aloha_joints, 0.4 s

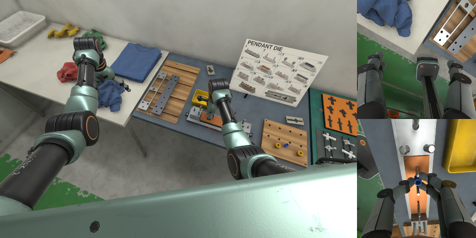R joints 21 -1 73 -3 -92 29, 540 -242 79, 2 -4 -100, 88 -48 4, 5, tips 0 -11 145, 12 12 146, -12 10 147. L joints 51 0 49 0 -99 90, 657 237 218, 0 0 -100, 0 -100 0, 126, tips 0 75 145, 12 -74 147, -12 -74 147. Torso joints 863. Base. Camera 121 -9 807, 50 -7 -87, -14 -99 0
[0.886, -0.001, 0.849, -0.001, -1.734, 1.571, 1.00, 0.000, 0.075, 0.145, 0.012, -0.074, 0.147, -0.012, -0.074, 0.147, 0.370, -0.012, 1.266, -0.050, -1.609, 0.499, 0.04, 0.000, -0.011, 0.145, 0.012, 0.012, 0.146, -0.012, 0.010, 0.147, 0.863, 0.000, 0.000, 0.000]

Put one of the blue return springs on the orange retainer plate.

[0.886, -0.001, 0.849, -0.001, -1.734, 1.571, 1.00, 0.000, 0.075, 0.145, 0.012, -0.074, 0.147, -0.012, -0.074, 0.147, 0.369, -0.013, 1.235, -0.051, -1.576, 0.501, 0.00, 0.000, -0.006, 0.143, 0.012, 0.008, 0.145, -0.012, 0.005, 0.145, 0.863, 0.000, 0.000, 0.000]
